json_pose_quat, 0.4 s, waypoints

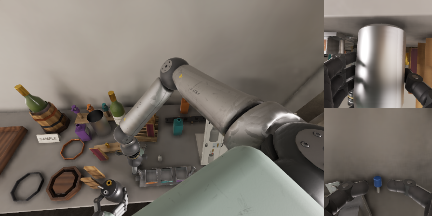R 403 -57 12, 2 -3 -100, 81 -59 3, 24, tips 0 -22 129, 23 99 132, 0 20 130, -23 101 131. L 314 85 74, 73 -56 -40, 61 79 1, 67, tips 0 45 145, 23 -39 147, 0 -39 146, -23 -37 146. Base. Head -30 50. Camera 121 -37 780, 55 -32 -77, -50 -87 0
{"right": {"position": [0.403, -0.057, 0.012], "rotation": [0.019, 0.892, 0.452, 0.000], "gripper": 0.024, "thumb": [0.000, -0.022, 0.129], "index": [0.023, 0.099, 0.132], "middle": [0.000, 0.020, 0.130], "ring": [-0.023, 0.101, 0.131]}, "left": {"position": [0.314, 0.085, 0.074], "rotation": [0.520, 0.271, 0.791, -0.173], "gripper": 0.067, "thumb": [0.000, 0.045, 0.145], "index": [0.023, -0.039, 0.147], "middle": [0.000, -0.039, 0.146], "ring": [-0.023, -0.037, 0.146]}, "base": [0.000, 0.000, 0.000], "head": [-0.524, 0.872]}

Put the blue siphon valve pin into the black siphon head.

{"right": {"position": [0.404, -0.057, 0.001], "gripper": 0.025, "index": [0.023, 0.103, 0.129], "ring": [-0.023, 0.104, 0.128]}, "left": {"position": [0.314, 0.085, 0.076], "gripper": 0.052, "thumb": [0.000, 0.014, 0.140], "index": [0.023, -0.021, 0.143], "middle": [0.000, -0.022, 0.144], "ring": [-0.023, -0.022, 0.144]}}
